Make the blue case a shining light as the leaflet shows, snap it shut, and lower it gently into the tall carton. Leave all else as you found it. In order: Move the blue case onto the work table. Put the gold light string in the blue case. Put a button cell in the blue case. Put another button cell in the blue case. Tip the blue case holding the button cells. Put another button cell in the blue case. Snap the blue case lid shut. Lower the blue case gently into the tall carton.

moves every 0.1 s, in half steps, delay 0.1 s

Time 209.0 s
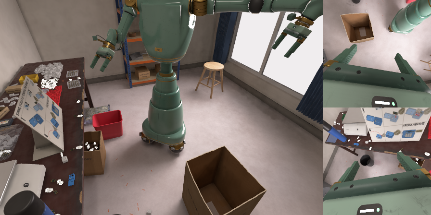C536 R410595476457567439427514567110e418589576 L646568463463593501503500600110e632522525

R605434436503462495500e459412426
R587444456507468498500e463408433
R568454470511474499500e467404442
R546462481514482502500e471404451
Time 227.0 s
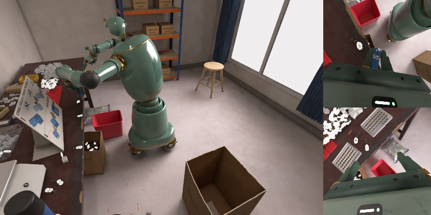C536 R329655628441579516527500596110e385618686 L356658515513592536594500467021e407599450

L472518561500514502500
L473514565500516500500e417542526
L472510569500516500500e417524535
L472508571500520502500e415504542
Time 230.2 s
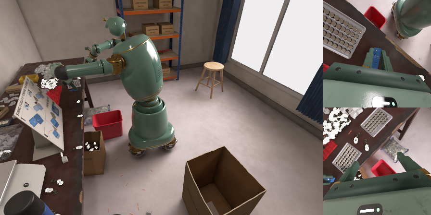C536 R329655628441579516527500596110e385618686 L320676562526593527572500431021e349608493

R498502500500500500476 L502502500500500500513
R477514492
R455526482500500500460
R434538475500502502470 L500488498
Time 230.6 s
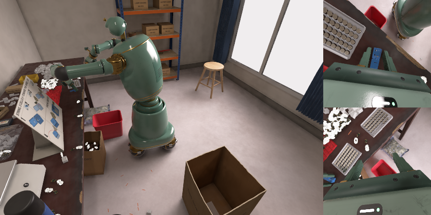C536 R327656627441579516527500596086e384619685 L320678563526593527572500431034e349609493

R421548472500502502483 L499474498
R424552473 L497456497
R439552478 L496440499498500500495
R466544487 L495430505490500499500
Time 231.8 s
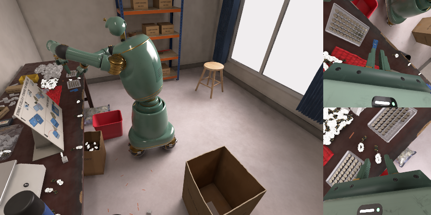C536 R306674620441579517528500596042e379630671 L314642570528595488572471437012e346584523

L497482505490500499500
L500494500
hold
hold
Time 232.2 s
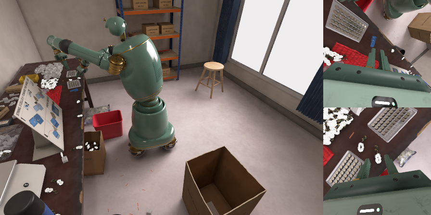C536 R306674620441579517528500596042e379630671 L313637572529593478572464440012e348580533

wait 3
R502498500
R504498501
hold
hold
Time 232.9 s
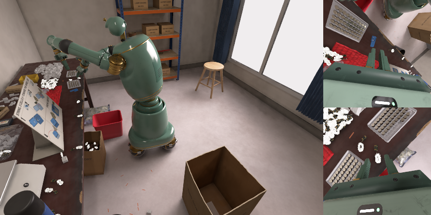C536 R307674620441579517528500596042e379630671 L313637572528593478572464440012e348580533

hold
R491510502502504500489
R484522506502506500500
R484522504
R491514504
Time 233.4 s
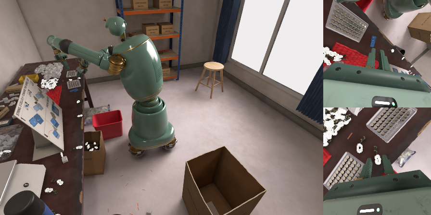C536 R305676621441579519530500595031e379631669 L313637572528593478572464440012e348580533

R496506501
hold
hold
R502498500500500500482
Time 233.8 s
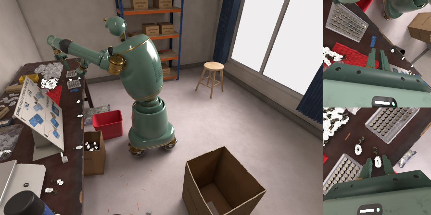C536 R303678621441578519530500595031e379632668 L313637572528593478572464440012e348580533

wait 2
R500500500
R500498500500500500493
R500498500500500500504
R500496500
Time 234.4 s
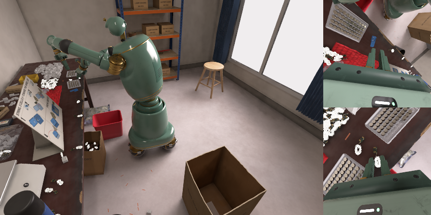C536 R303678622441579519530499595018e379632668 L313637572528593478572464440012e348580533

R502486500
R502472499
R502454499
R503442495504496501500
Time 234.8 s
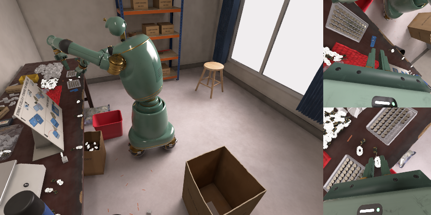C536 R303675621441579519530500595018e379631669 L313637572528593478572464440012e348580533

R508450485512490503500
R512466476519482505500
R514480470525478506500
R515484467528476505500
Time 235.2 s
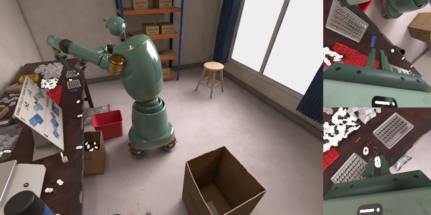C536 R305665618437575521521490597018e377626668 L313637572529593478572464440012e348580533

R517488465528474505500
R517488465527474507500
R515488465527476507500
R516486463527476507500
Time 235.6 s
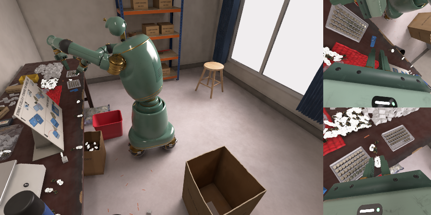C536 R308663610430567523503471596018e376624664 L313637572528593478572464440012e348580533

R518486463528474505500
R517488465528474505500
R515488465525474506500
R516486463525474506500
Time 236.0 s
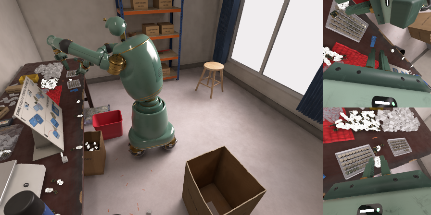C536 R311660603422559522487451586018e374622660 L313637572528593478572464440012e348580533

R518488463527476507500
R518488461527476507500
R518488463527474507500
R518488463528474505500
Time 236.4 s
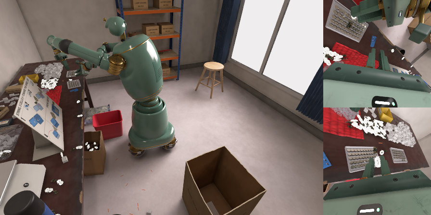C536 R315658594416551518475434571018e373619655 L313637572528593478572464440012e348580533

R516486463528474505500
R516486461527474507500
R518488461527474507500
R518488461527476507500
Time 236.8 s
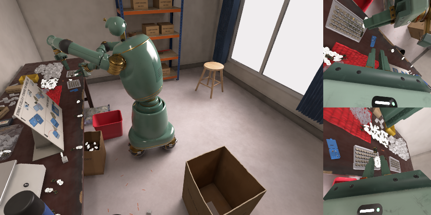C536 R318655586411544510466420549018e372616651 L313637572528593478572464440012e348580533

R518488463525476506500
R518488461526474504500 L502502499
R520490464528474505500 L505516497
R517490465525476506500 L506532493
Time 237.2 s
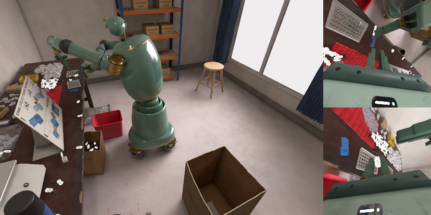C536 R321653578408539502462411525018e372612647 L313637572528593478572464440012e348581532

R513492474517484504500 L507538489
R508494485510492502500 L508536492
L505520495
L502506499
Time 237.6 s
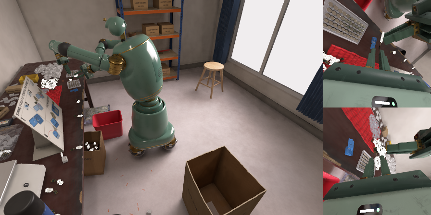C536 R324652573407537496463408510018e372608643 L314645570529593478572464440012e346584529

hold
hold
L509510490498498501500
L513520481496496501500
L513520481
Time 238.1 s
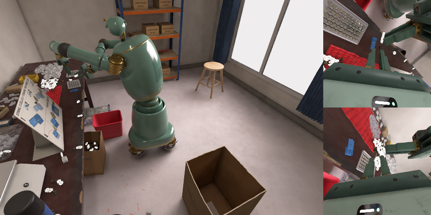C536 R324652573407537496463408511018e372608643 L315646569528593478572464441012e346585527

L512516486498498501500
L508512492
L505508495
L502504499
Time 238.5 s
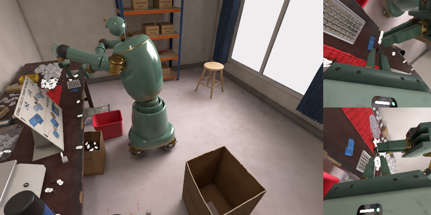C536 R324652573407537496463408511018e372608643 L317651566528593477573463443012e345586523

hold
L502500500
L502500500500500500488
hold
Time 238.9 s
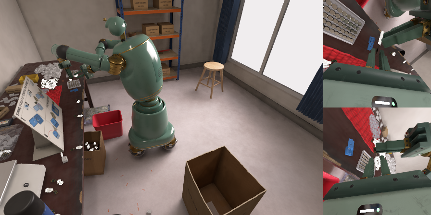C536 R324652573407537496463408511018e372608643 L317651566528593476573463443012e345587523

hold
hold
L500498498
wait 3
R502498500500500500514
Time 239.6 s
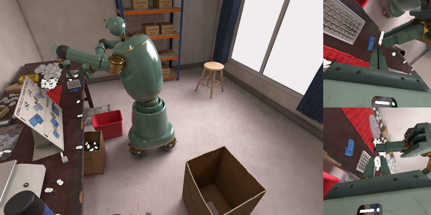C536 R324652573407537496463408511018e372608643 L317652566528593477574463443001e345587523

hold
hold
L502498500
R502498500
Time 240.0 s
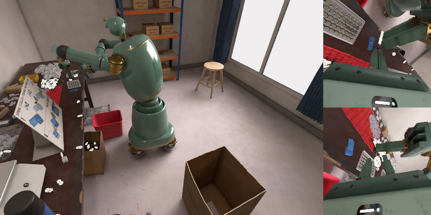C536 R324652573407537496463408511032e372608643 L317651565528593477573463443000e345587523

R508498508
R516494518
R527492534
R534490546496502499497
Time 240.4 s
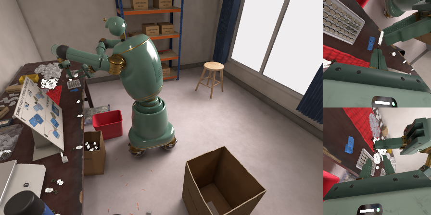C536 R326651576407537496463408511032e372608645 L317651566528593476573463443000e345587523

R522490543488510497500 L502500499
R508492535479518495500 L501506496503502503500
R497494526473522493500 L498520491511504513500
R492496523470522495500 L497532487519508521500
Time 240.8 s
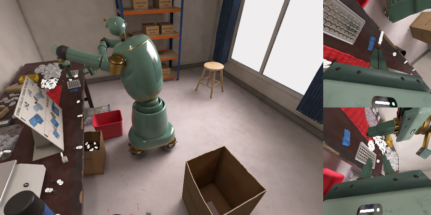C536 R330649585408539500462411525029e372608653 L317653565526594478574466441000e345587522

R491496520470522495500 L496538483523510524500e507518425
R490494522471524493496 L494538482525510525500e511520424
R492496523471524493500e501506511 L498540485523508522500
R493496521472522495500 L499540487520506519500
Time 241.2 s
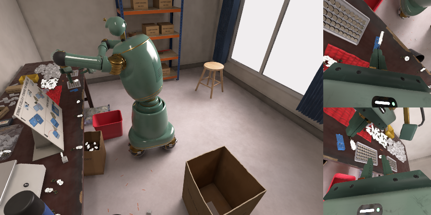C536 R328649589411545506464421550025e373612657 L316661562507599493573490433000e347591507

R491494520470522495500 L500542494512504511500
R491496520471522493497 L500540498505502505500
R493496521471522493500 L500530500
R493496521470524495500 L502516499
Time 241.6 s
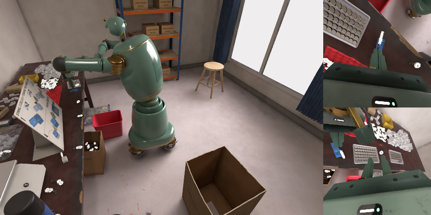C536 R326648594415551510471437571022e373613660 L315671560500600500572500430000e348597499

R493496521470524495500 L502506499
R493496521471522493496
R493496519471522493500 L500498500
R491494518470522495500
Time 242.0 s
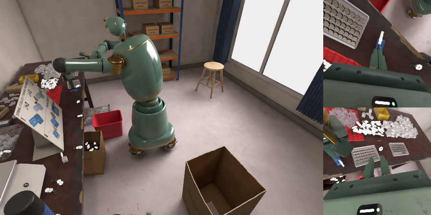C536 R324648598419557512480453586018e374615663 L316672560499600500572500430000e348598498

R491496518470522495500
R493496521471522493497
R493496519471522493500
R493494519471522493500
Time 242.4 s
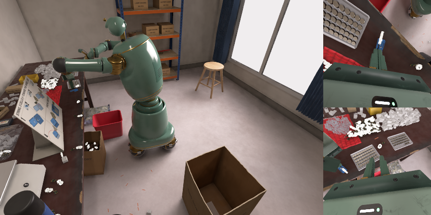C536 R322647603425564512496478597015e375617666 L315672560499600500572500430000e348598499

R493496519471522493500
R494496515474520496500
R496496509482514498500
R499496506490506498500
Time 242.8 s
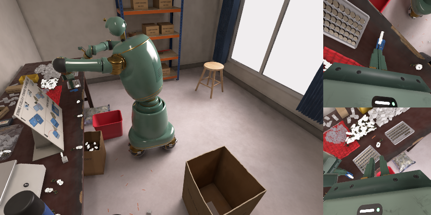C536 R320646606429570510511497599015e376618670 L315672560499600500572500430000e348598499

hold
R502500500500500500500
hold
hold
